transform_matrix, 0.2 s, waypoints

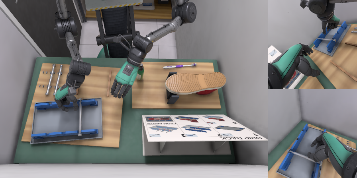R 529 -274 122, 48 6 -88, -10 -99 -12, 12, tips 15 27 125, 15 66 126, 7 43 74, -10 40 66, -22 40 61. L 470 -48 145, 12 -23 -97, -77 59 -24, 75, tips 15 -2 125, 21 -92 126, 4 -92 126, -12 -92 122, -27 -90 109. Base. Camera 782 -60 911, -35 9 -93, 19 98 3
right matrix: 0.873 -0.100 0.478 0.529 -0.145 -0.988 0.057 -0.274 0.466 -0.119 -0.877 0.122; gripper: 0.012; thumb: 0.015 0.027 0.125; index: 0.015 0.066 0.126; middle: 0.007 0.043 0.074; ring: -0.010 0.040 0.066; little: -0.022 0.040 0.061
left matrix: -0.623 -0.772 0.122 0.470 -0.775 0.589 -0.229 -0.048 0.105 -0.238 -0.966 0.145; gripper: 0.075; thumb: 0.015 -0.002 0.125; index: 0.021 -0.092 0.126; middle: 0.004 -0.092 0.126; ring: -0.012 -0.092 0.122; little: -0.027 -0.090 0.109
base: 0.000 0.000 0.000

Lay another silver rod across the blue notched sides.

right matrix: 0.863 0.028 0.504 0.503 -0.074 -0.981 0.180 -0.309 0.499 -0.193 -0.845 0.154; thumb: 0.015 0.028 0.125; index: 0.016 0.066 0.126; middle: 0.007 0.043 0.073; ring: -0.010 0.040 0.065; little: -0.021 0.040 0.060
left matrix: -0.623 -0.772 0.123 0.469 -0.775 0.589 -0.228 -0.049 0.104 -0.237 -0.966 0.145; index: 0.021 -0.091 0.126; little: -0.028 -0.093 0.108
